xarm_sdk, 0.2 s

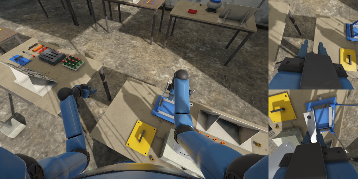R 565 -264 305, 0 0 -100, 90 -43 0, 23. L 590 291 358, 64 -28 -71, -46 -89 -7, 38. Base. Head 0 54. Camera 104 0 1040, 58 0 -81, 0 -100 0
right.set_servo_cartesian([564.7, -264.4, 304.8, -179.9, 0.0, 64.3])
right.set_gripper_position(212)
left.set_servo_cartesian([590.2, 291.4, 357.6, -174.6, -44.1, -31.2])
left.set_gripper_position(344)
base.move(0.0, 0.0, 0.0)
head.move(0.1, 54.3)

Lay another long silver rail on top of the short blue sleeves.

right.set_servo_cartesian([564.9, -264.3, 298.5, -179.9, 0.1, 64.3])
right.set_gripper_position(3)
left.set_servo_cartesian([589.8, 291.5, 357.7, -174.6, -44.2, -31.2])
base.move(0.0, -0.1, 0.0)
